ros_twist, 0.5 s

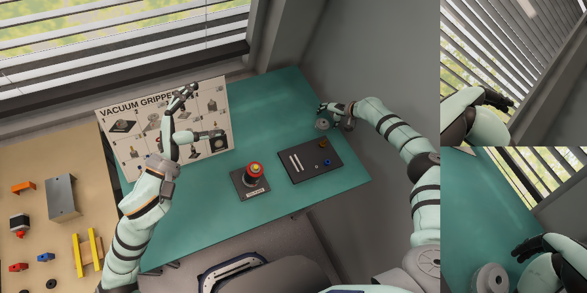R 553 -502 59, 0 0 -100, 97 26 0, 71, tips 13 -2 104, 18 81 106, 3 81 105. L 446 43 540, 15 -98 12, -93 -18 -31, 81, tips 13 10 103, 18 -89 104, 3 -89 105. Base. Camera 182 134 953, 40 -19 -90, -35 -93 4

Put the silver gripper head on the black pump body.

right_twist: {linear: {x: 0.003, y: 0.005, z: -0.065}, angular: {x: 0.00, y: -0.01, z: 0.00}}
right_gripper: {position: 0.070}
right_thumb: {thumb_x: 0.000, thumb_y: 0.000, thumb_z: 0.000}
right_index: {index_x: 0.000, index_y: 0.000, index_z: 0.000}
right_middle: {middle_x: 0.000, middle_y: 0.000, middle_z: 0.000}
left_twist: {linear: {x: 0.000, y: 0.000, z: 0.000}, angular: {x: 0.00, y: 0.00, z: 0.00}}
left_gripper: {position: 0.081}
left_thumb: {thumb_x: 0.000, thumb_y: 0.000, thumb_z: 0.000}
left_index: {index_x: 0.000, index_y: 0.000, index_z: 0.000}
left_middle: {middle_x: 0.000, middle_y: 0.000, middle_z: 0.000}
cmd_vel: {linear: {x: 0.000, y: 0.000}, angular: {z: 0.000}}
